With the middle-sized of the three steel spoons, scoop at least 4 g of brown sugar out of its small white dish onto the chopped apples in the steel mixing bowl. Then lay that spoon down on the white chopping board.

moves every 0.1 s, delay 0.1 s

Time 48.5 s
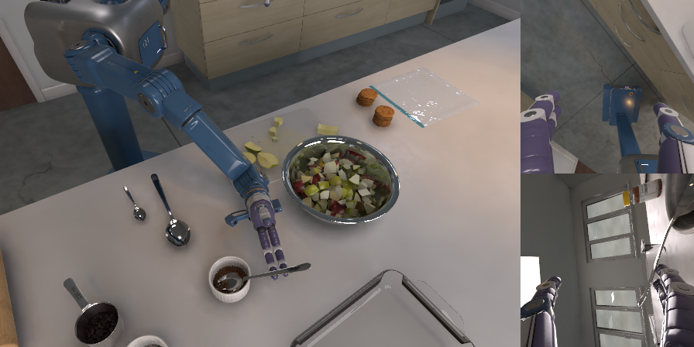C548 R514650337521474406520596478126t500425645i512575647m488574647e438625433 L516617564500600500477500403126t500575645i512426647m488426647e432561583

hold
hold
hold
hold
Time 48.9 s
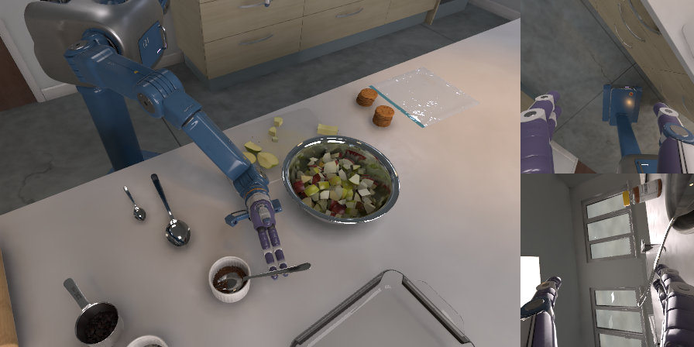C548 R514650337521474406520596478126t500425645i512575647m488574647e438625433 L516617564500600500477500403126t500575645i512426647m488426647e432561583

hold
hold
hold
hold
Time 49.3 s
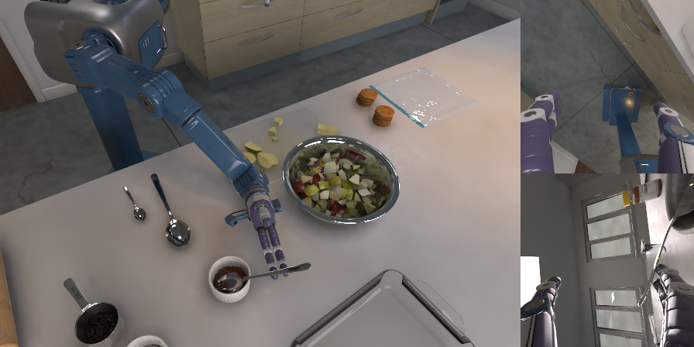C548 R514650337521474406520596478126t500425645i512575647m488574647e438625433 L516617564500600500477500403126t500575645i512426647m488426647e432561583

hold
hold
hold
hold
